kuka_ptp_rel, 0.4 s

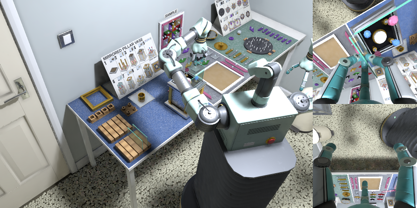R joints 118 88 -92 122 -132 145 69, 303 -452 254, 0 0 -100, 0 100 0, 142, tips 0 -82 147, 71 41 147, -71 41 147. L joints 104 21 -84 81 -128 133 138, 533 100 280, -2 4 -100, -57 82 5, 1, tips 0 10 146, 6 -4 146, -7 -4 145. Torso joints 314. Base. Camera -705 610 1329, 67 -15 -73, -21 -98 1

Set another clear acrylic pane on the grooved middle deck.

L: PTP_REL {A1 -0.23, A2 0.20, A3 0.04, A4 0.36, A5 -0.04, A6 -0.17, A7 0.25}
L: GRIP(0.3)
